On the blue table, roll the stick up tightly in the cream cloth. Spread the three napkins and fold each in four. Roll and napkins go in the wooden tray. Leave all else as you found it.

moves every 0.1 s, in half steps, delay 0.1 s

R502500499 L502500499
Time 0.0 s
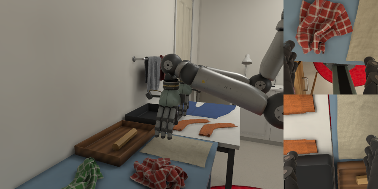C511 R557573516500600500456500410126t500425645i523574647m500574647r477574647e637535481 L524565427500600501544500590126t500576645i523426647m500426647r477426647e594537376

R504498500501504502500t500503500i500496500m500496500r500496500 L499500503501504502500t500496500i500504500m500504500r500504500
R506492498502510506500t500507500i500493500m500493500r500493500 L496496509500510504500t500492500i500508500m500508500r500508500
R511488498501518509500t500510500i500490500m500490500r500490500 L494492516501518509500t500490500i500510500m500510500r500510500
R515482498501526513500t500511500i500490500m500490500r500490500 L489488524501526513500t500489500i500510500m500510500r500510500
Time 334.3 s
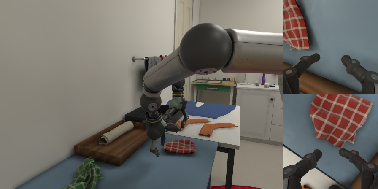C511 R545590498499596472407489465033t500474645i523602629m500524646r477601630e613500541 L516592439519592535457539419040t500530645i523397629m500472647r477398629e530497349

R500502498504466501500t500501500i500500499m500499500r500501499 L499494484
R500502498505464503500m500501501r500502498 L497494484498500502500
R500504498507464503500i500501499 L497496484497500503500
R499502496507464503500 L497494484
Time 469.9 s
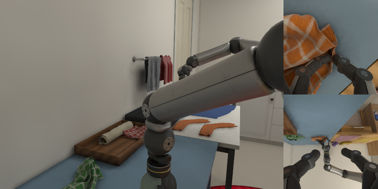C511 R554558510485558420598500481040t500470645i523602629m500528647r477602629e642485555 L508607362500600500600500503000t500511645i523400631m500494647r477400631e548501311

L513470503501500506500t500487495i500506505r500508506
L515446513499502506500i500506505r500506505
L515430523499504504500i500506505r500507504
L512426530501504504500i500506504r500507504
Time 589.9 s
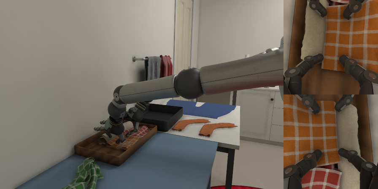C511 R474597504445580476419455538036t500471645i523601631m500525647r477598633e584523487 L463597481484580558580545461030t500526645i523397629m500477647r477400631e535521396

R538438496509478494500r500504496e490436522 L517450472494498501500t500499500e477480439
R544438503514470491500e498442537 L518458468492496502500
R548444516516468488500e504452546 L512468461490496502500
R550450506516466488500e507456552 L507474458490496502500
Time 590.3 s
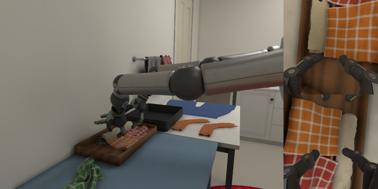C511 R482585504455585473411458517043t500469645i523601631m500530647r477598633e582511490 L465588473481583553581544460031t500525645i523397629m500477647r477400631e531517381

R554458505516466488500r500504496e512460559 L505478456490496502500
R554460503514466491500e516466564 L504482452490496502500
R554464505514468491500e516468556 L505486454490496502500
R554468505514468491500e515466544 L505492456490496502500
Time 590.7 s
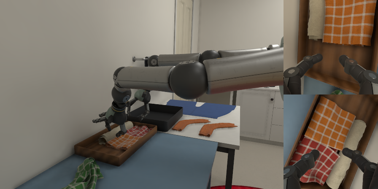C511 R491576506468591474407464489043t500469645i523601631m500530647r477598633e585503503 L465583463477586546581543460031t500525645i523397629m500477647r477400631e529515372

R553476501515466493500r500504496e519464553 L506496460492496502500
R549480500514466499500r500506494e530468563 L506500462494496501500
R549482500515464503500 L506502462494498501500
R545480501513464505500 L505500464494498501500
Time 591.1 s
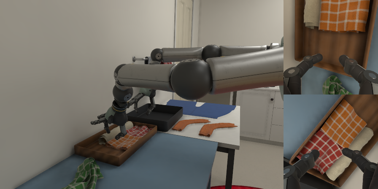C511 R501571507476595478413469462043t500469645i523601631m500530647r477599633e593496518 L466583454475588541582542460031t500525645i523397629m500477647r477400631e529514365

R541482500513466505500r500504496 L505500464494498501500
R539482500513466505500 L505502464494498501500
R539482502513464505500 L506502462494498501500
R540484504515466505500 L505502464494498501500
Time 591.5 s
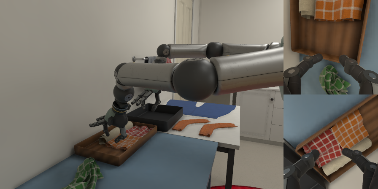C511 R509567507477596482428471437043t500469645i523601631m500530647r477599633e600493527 L467583446474589537582541460031t500525645i523397629m500477647r477400631e529514359

R538484504515466505500e525472523 L503502465494498501500
R538486504513466505500r500504496e523472520 L505502466494498501500
R535486503513466505500 L505502466494498501500
R536488505513466505500 L504502469494498501500
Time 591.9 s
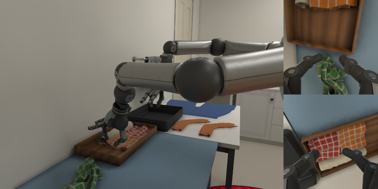C511 R517564508477596487448476418043t500469645i523601631m500530647r477598633e606487533 L467584438472590532582540459031t500525645i523397629m500477647r477400631e530513354

R536490505513466505500 L504502469494498501500
R535492503513466505500r500504496e524476515 L504502471494498501500
R535492503515466505500e523474513 L504502472497496503500
R535492503516466507500e523478513 L504502472497496503500e500486490
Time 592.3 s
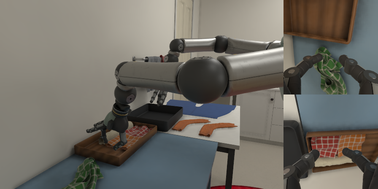C511 R524561509475596491473485405043t500469645i523601631m500530647r477598633e612483538 L467584432470591528582539459031t500525645i523397629m500477647r477400631e530513350

R535494501512468508500 L503502475494498501500
R535496503506468509500r500504496 L501502477494500501500
R536498505501468512500 L502504479496498501500
R534498505497468517500 L502504479
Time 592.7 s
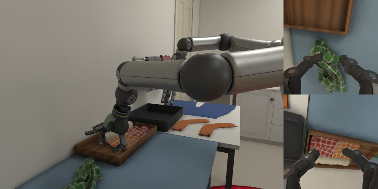C511 R532560509470595490498489401043t500469645i523601631m500530647r477598633e621482544 L467585426469592525583539459031t500525645i523397629m500477647r477400631e531511348

R533498503495466517500 L504504479498500500500
R535498501494466518500r500504496 L504504479496500501500
R533498501494466518500 L502504479496498501500
R531498504495468517500 L502506481
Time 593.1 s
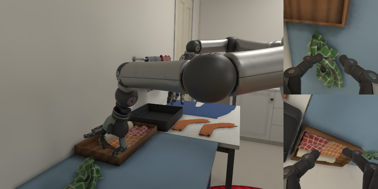C511 R538559510461590478525487404043t500469645i523601631m500530647r477597634e635486552 L467585422469592522583538459031t500525645i523397629m500477647r477400631e532511345

R531498504495468517500 L502508481498500500500
R531498502494468518500 L500508482496500501500
R531500502494468518500r500504496 L501506484
R531500502494466518500 L503508483498498500500
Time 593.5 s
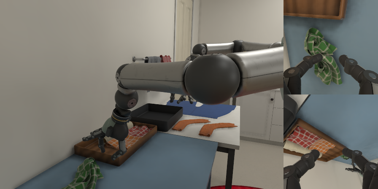C511 R545558510457583465549489414043t500469645i523601631m500530647r477597634e647490557 L467587418468593520583537458031t500525645i523397629m500477647r477400631e532511343

R531500502495466517500 L503508483498498502500
R529500500495468517500 L501508485497498503500
R529502500494468518500 L501510485
R527502500494468518500r500504497 L501510487498500500500
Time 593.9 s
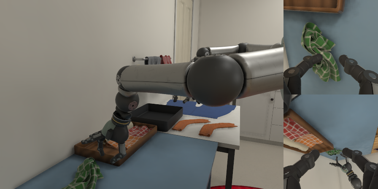C511 R551558510456575451571495429043t500469645i523601631m500530647r477597634e657494559 L467588414467593518583538459031t500525645i523397629m500477647r477400631e533512341

R523502501497474515500 L500508490498500500500
R516502501498480511500 L501506494498498500500
Rr500504496
hold
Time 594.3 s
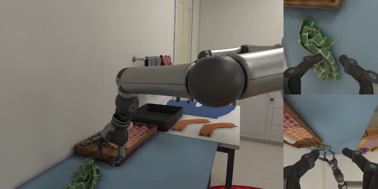C511 R554558510458571443581500441043t500469645i523601631m500530647r477600632e660495560 L467590413467593517583537459031t500525645i523397629m500477647r477400631e533512341

R503500497r500504497
R503500497
hold
hold
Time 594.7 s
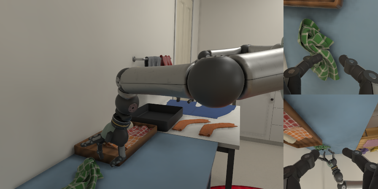C511 R554558510459571443581499441043t500469645i523601631m500530647r477602629e660495560 L467590413467593517583537459031t500525645i523397629m500477647r477400631e533512341

L500502500
R500502498 L498502500
hold
L500500500
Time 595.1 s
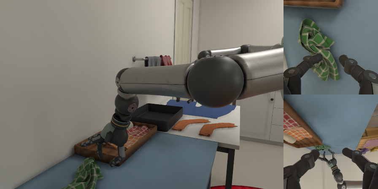C511 R554558510459571443581499441043t500469645i523601631m500530647r477603629e660495559 L466590413467593517583537459031t500525645i523397629m500477647r477400631e533512341

hold
hold
L498498509497500503500
L492496520491498506500
L485494534486496511500
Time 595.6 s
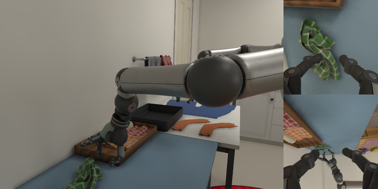C511 R554558510459571443581500441043t500469645i523601631m500530647r477603629e660495559 L465589415465593515583538459031t500525645i523397629m500477647r477400631e532512345

L481494545483496516500
L480494549483496516500
L481498547481496516500
L484504548481494516500
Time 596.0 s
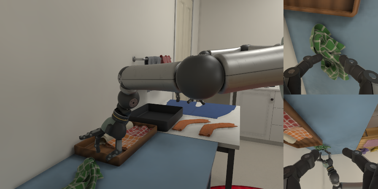C511 R554558510459571443581499441043t500469645i523601631m500530647r477603629e660495560 L461588424456590502580541456031t500525645i523397629m500477647r477400631e529511361

L484508548481494516500
L487510544483496516500e505498591
L491514537486496513500
L492514530488496511500
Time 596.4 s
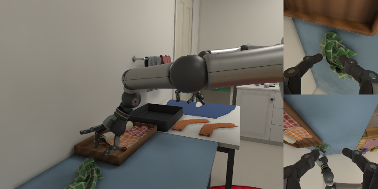C511 R554558510459571443581499441043t500469645i523601631m500530647r477603629e660495559 L457590434446583489577544453031t500525645i523397629m500477647r477400631e530512381

L495514524491496508500
L497510515493498506500
L500508508497500505500
hold
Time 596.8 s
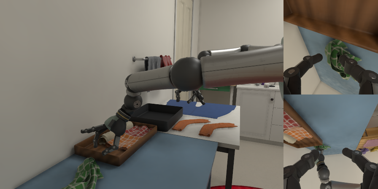C511 R554558510459571443581499441043t500469645i523601631m500530647r477603629e660495559 L455592439442579482576545452031t500525645i523397629m500477647r477400631e532514390

hold
L502500498500500500500
hold
hold
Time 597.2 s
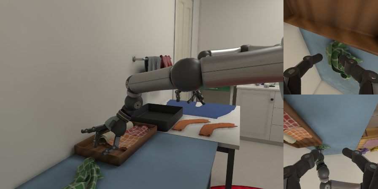C511 R554558510459571443581499441043t500469645i523601631m500530647r477603629e660495559 L455592440441579482575545452031t500525645i523397629m500477647r477400631e532514390

hold
hold
L501502496
L501502494
hold
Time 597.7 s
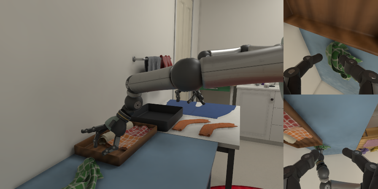C511 R554558510459571443581499441043t500469645i523601631m500530647r477603629e660495559 L455592439441579482575545452031t500525645i523397629m500477647r477400631e532514390

hold
hold
L494514501499502506500
L485526505498502511500
L480532504
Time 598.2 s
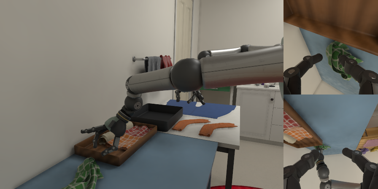C511 R554558510458571443581499441043t500469645i523601631m500530647r477603629e660495559 L454594440439577482574547451031t500525645i523397629m500477647r477400631e533516391

L480530500
L482526500
L484522499
L484518499
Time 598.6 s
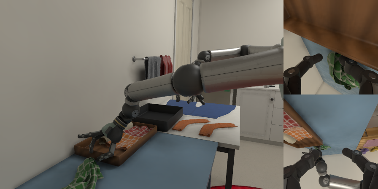C511 R554558510459571443581499441043t500469645i523601631m500530647r477603629e660495560 L449600441438576482573548451031t500525645i523397629m500477647r477400631e535520397

L485514499
L488508501
L492504500
hold
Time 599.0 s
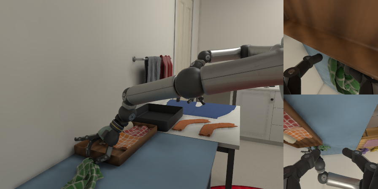C511 R554558510459571443581499441043t500469645i523601631m500530647r477603629e660495559 L445603441438576482573548451031t500525645i523397629m500477647r477400631e537522401

L501500496
hold
hold
L503502497t500498500m500502500r500498498
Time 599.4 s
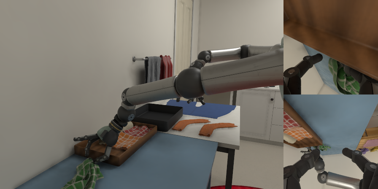C511 R554558510459571443581499441043t500469645i523601631m500530647r477603629e660495559 L445603441437576482573548451031t500525645i523397629m500477647r477400631e537522401

L503504495t500495500m500505500
Lt500495500
L505502495t500495500m500505500
L505502495t500495500m500505500
